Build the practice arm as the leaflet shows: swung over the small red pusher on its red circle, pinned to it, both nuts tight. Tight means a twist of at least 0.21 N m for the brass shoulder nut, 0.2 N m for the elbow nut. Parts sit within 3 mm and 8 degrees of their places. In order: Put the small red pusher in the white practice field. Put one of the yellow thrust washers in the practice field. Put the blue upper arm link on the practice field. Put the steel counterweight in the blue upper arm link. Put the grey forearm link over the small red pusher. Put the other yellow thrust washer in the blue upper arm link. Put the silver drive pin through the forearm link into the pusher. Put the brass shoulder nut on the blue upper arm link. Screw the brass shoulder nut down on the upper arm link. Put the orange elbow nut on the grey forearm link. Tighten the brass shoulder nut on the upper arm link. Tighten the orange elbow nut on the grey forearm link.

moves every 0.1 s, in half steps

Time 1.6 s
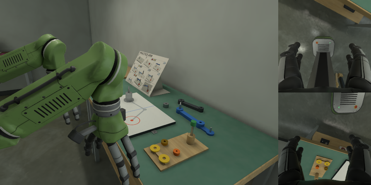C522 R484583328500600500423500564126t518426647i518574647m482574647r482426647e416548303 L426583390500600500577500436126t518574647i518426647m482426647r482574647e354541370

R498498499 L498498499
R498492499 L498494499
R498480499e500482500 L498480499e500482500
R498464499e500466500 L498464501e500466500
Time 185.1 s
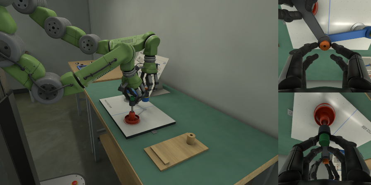C522 R498584433518593533413500550019t519483647i518518647m482515646r482486646e420553382 L515581459500600500443500582034t518525646i518475647m482475647r482525647e438523462

L485498513500380500500
Ri500462481m500462473 L482498509500382500500
L479498506500380500500
L478498502502380499500
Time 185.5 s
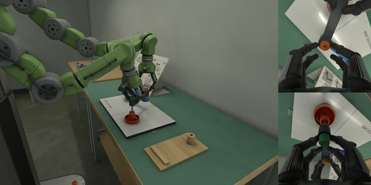C522 R498584433518593533413500550019t519483647i518518647m482515646r482486646e420553382 L512580461500600500400500508034t518525646i518475647m482475647r482525647e435527463

L479498498502384499500t500498500i500504499m500504499r500497500
L482498495500400500500t500492500i500506499m500506499r500495500
L484498496500422500500t500496500i500506500m500506500
L491498496500456500500t500496500i500505500m500505500r500495500
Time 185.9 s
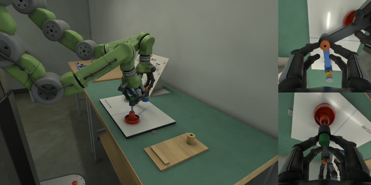C522 R498584433518593533413500550019t519483647i518518647m482515646r482486646e420553382 L508581460500600500417500445024t518520646i518480646m482480647r482521647e432530463

Lt500501500i500504500m500504500r500495500
Lt500495499i500507498m500507498r500493498
Lt500484494i500521491m500520491r500480491
L498498499500506500500t500475489i500532483m500531483r500469483
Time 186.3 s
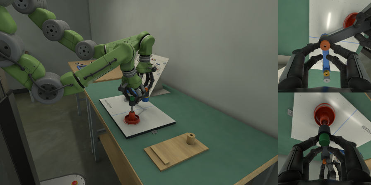C522 R498584433518593533413500550019t519483647i518518647m482515646r482486646e420553382 L508581460500600500418500443020t518518646i518483646m482493642r482507642e432530463

L501498502500530500500m500525486r500475486
L505498503500560500500i500531484m500517491r500483491
L511498503500588500500t500480492i500528487m500514494r500486494
L515498502500608500500t500481492i500526488m500512494r500488494
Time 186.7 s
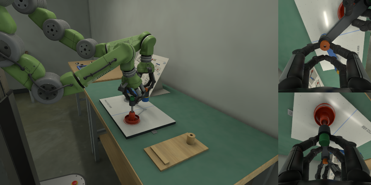C522 R498584433518593532413500550019t519483647i518518647m482515646r482486646e420553382 L511581461500600500401500489019t518518646i518483646m482495642r482506642e434528463

L516496498500618500500t500484494i500522491m500508496r500492496
L515498494499620498500t500487495i500518493m500505498r500495498
L514498490499622498500
L511498487500622500500i500517493m500505498r500495498
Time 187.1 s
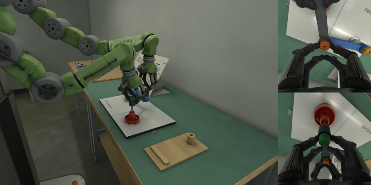C522 R498584433518593532413500550019t519483647i518518647m482515646r482486646e420553382 L514581460500600500429500570019t519518646i518483646m482494642r482506642e436524463

L508498485500620500500t500487496
L503498482500618500500
L499498482500620500500
L495498483500620500500t499489496i500516495m500504499r500496499
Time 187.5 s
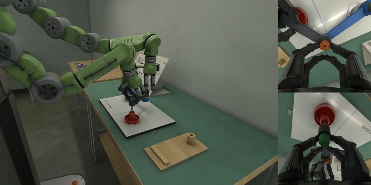C522 R498584433518593533413500550019t519483647i518518647m482515646r482486646e420553382 L516581456500600500509500600020t519518647i518482646m482494642r482506642e438521461

L491498484499620498500t499490496i500515495m500502499r500498499
L489498482499620498500t500491497i500514496m500501500r500499500
L484498486500620500500t500493497i500512496m500499500r500501500
L482498488500620500500i500511496
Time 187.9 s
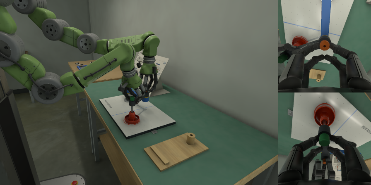C522 R498584433518593532413500550019t519483647i518518647m482515646r482486646e420553382 L514581453500600500583500556020t519518646i518482647m482493643r482507643e437522460

L479500493500620500500t500494498m500498501r500502501e487512499
L479500498500620500500e485514500
L478500502500620500500t500492497i501513495m500502499r500498499e488514501
L479498506500622500500t500491497e490508503
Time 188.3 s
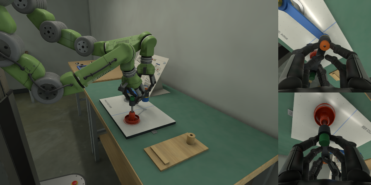C522 R498584433518593532413500550019t519483647i518518647m482515646r482486646e420553382 L510581452500600499596500472020t519518647i518482646m482493643r482508643e433525459

Re499498498 L482498509500620500500i501513496e489502505
L483500513500620500500i501513496
L486498516500620500500
L490500517500622500500
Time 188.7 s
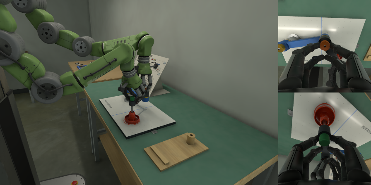C522 R498585433518593532413500550019t519483647i518518647m482515646r482486646e420553382 L507581455499600500539500408020t519518647i518482646m482493643r482507643e430526461

L495500518500620500500
L497498519500616500500t500493498i501509497m500501500r500499500
L500500516500602500500t500498499i500503499m500501500r500499500
L503500512500580500500t500501500i500499500m500499500r500501500
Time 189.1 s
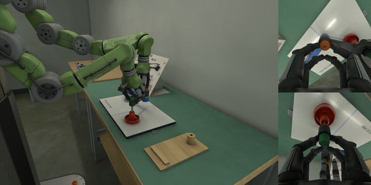C522 R498585433518593532413500550019t519483647i518518647m482515646r482486646e420553382 L507581458499600500461500408021t519519647i518482646m482493643r482507643e430524462

L502498506500544500500t500501500i500498500
Lt500501500i500498500m500498500r500502500
Lt500502500i500497500m500497500r500503500
L496498499500496500500t500505499i500494500m500491501r500509501
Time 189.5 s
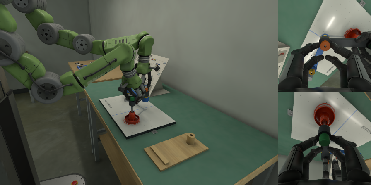C522 R498585433518593532413500550019t519483647i518518647m482515646r482486646e420553382 L507581459499600500451500413026t519522647i518479646m482491643r482510643e430523463

L495498495500472500500t500506499i500494500m500488502r500512502
L493498490501440498500t500503500i500497500m500488503r500512503
L494498485502410499500i500499500m500491502r500509502
L495498483500390500500m500494502r500505502
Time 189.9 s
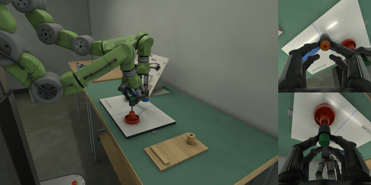C522 R498585433518593532413500550019t519483647i518518647m482515646r482486646e420553382 L507581457499600500498500400035t519526647i518475646m482478646r482523646e430524462

L501498481500382500500r500503501
L503500481500380500500
L508496483499380498500
L511498487499380498500
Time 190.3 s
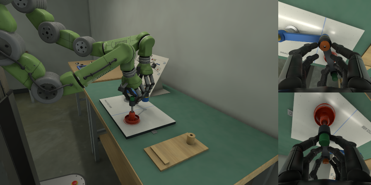C522 R498585433518593532413500550019t519483647i518518647m482515646r482486646e420553382 L508581453500600500576500435035t519526647i518475646m482476647r482524646e431525460

L514498490500380500500
L515498494500380500500
L514498498500380500500
L515498500500380500500
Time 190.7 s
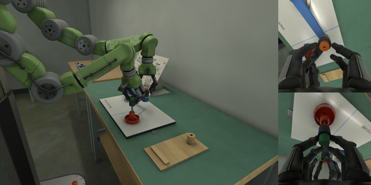C522 R498585433518593532413500550019t519483647i518518647m482515646r482486646e420553382 L512581452500600499598501518035t519526647i518475646m482475647r482524646e435524459

L514496504500380500500
L513496509501380498500
L510498514501380498500
L507498517500380500500
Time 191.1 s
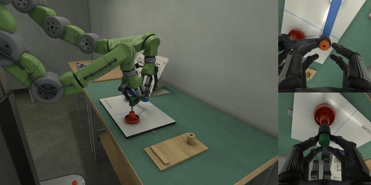C522 R498585433518593532413500550019t519483647i518518647m482515646r482486646e420553382 L515581454500600500548500588035t519526647i518475646m482475647r482524646e437521460

L503498518500380500500
L499496517499380498500
L494498516499380498500
L490498517500380500500
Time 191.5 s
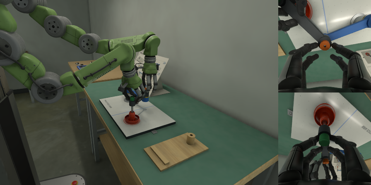C522 R498585433518593532413500550019t519483647i518518647m482515646r482486646e420553382 L515581458500600500463500593035t519526647i518475646m482475647r482524646e438522462

L486498516500380500500
L483498513500380500500
L482498509500380500500
L481498505500380500500
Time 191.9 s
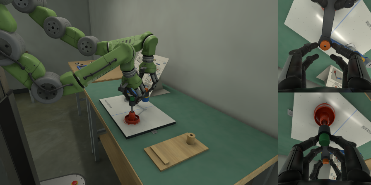C522 R498585433518593532413500550019t519483647i518518647m482515646r482486646e420553382 L513581461500600500404500529035t519526647i518475646m482475647r482524646e435525463

L478498502500382500500
L479498498500384500500t500497500i500502500m500503500r500498500
L481498497500400500500t500494500i500505500m500505500r500495500
L486498496500422500500
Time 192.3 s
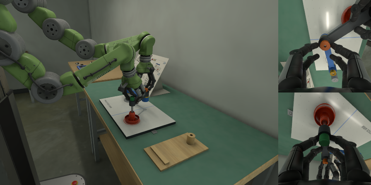C522 R498585433518593532413500550019t519483647i518518647m482515646r482486646e420553382 L509581461500600500412500453028t519522647i518478646m482479647r482522646e432529463

L491498496500456500500t500494500i500504500m500505500r500495500
Lt500499500i500505500m500505500r500495500
Lt500498499i500502500m500501500r500499500
Lt500490496i500512496m500511496r500489496
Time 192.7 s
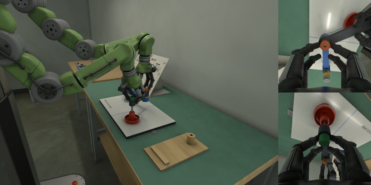C522 R498585433518593532413500550019t519483647i518518647m482515646r482486646e420553382 L508581460500600500418500443024t519520647i518480647m482483646r482517646e432530463

L498498499500504500500t500483493i500521491m500520491r500481491
L502498499500530500500t500480491i500527487m500524488r500476488
L507498502500560500500t500482492i500525488m500514493r500486493
L511498503500588500500t499482493i500523490r500489496
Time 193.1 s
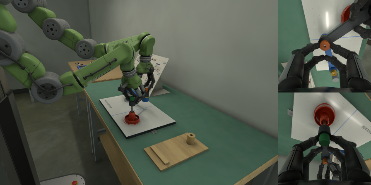C522 R498585433518593532413500550019t519483647i518518647m482515646r482486646e420553382 L510581461500600500405500469019t519518646i518483645m482495641r482506641e433529463

L515498502500610500500t499483494i500521492m500509497r500491497
L516496498500620500500
L515496494499620498500m500509496
L514498490499620498500t500485495i500519493m500507497r500493497e515486496
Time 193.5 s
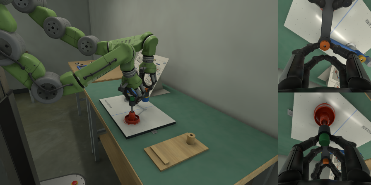C522 R498585433518593532413500550019t519483647i518518647m482515646r482486646e420553382 L513581460500600500415500553020t518518647i518482646m482494642r482506642e436524463

L511498487500620500500t500492498i500510497m500499501r500502501e515486494
L508498483500622500500t500493497i500508497m500497501r500504501
L505498482500620500500t500496499i500504499m500493503r500507503
L499498482499620498500t500497498i500503499m500492502r500508502
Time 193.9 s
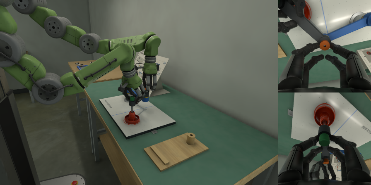C522 R498585433518593532413500550019t519483647i518518647m482515646r482486646e420554382 L516581457500600500487500599021t519518647i518481646m482490645r482511644e438522462

L495498481499620498500t500494498i500507498m500497501r500502501
L491498482500620500500t500492497i500511496m500504498r500496498
L489498482502620499500t500489496i500515494m500510496r500490496
L486498485500622500500t500488495i500518493m500511495r500489495
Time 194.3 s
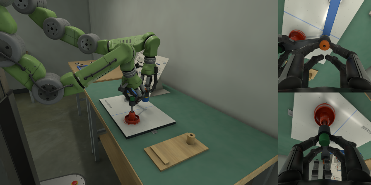C522 R498585433518593532413500550019t519483647i518518647m482515646r482486646e420554382 L514581453500600500569500572020t519517646i518481646m482493643r482507643e437522460

L480498489500622500500t500488496m500508497r500492497
L479498493500620500500i500517494m500504498r500496498
L479498498500620500500t499490497i500514496m500502500r500499500
L478498502500620500500t499491497m500501500
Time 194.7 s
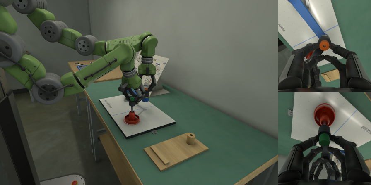C522 R498585433518593532413500550019t519483647i518518647m482515646r482486646e420554382 L511581452500600500600500492020t519517647i518481646m482494643r482507643e434524459

L479500506500622500500t500495499i500509498m500496502r500504502
L480500510500620500500t500496499i500506498m500494502r500506502
L483500513500620500500
L486500516500620500500t500496498i500505498m500496501
